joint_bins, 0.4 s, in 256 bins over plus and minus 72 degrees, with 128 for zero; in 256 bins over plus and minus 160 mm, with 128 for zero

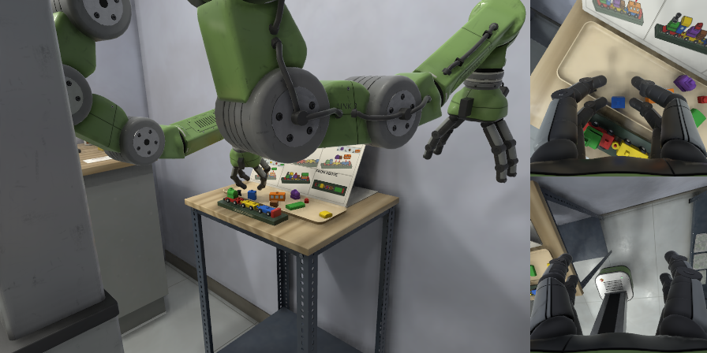R joints 13 12 62 46 126 149 -150, 592 -288 205, 14 9 -99, -19 -97 -12, 126, tips 18 -74 147, 18 74 147, -18 74 147, -18 -74 147. L joints 7 -31 75 55 145 84 -92, 550 301 58, 44 23 -87, 47 -88 0, 34, tips 18 25 147, 18 -25 147, -18 -25 147, -18 25 147. Torso joints 773. Base. Camera -179 -492 389, 67 68 -28, 70 -71 -4

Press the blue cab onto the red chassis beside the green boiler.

128 128 128 128 128 128 128 255 128 128 128 128 128 128 128 128 128 128 128 128 128 128 125 128 129 124 130 68 128 128 128 128 128 128 128 128 128 128 128 128 128 128 128 128
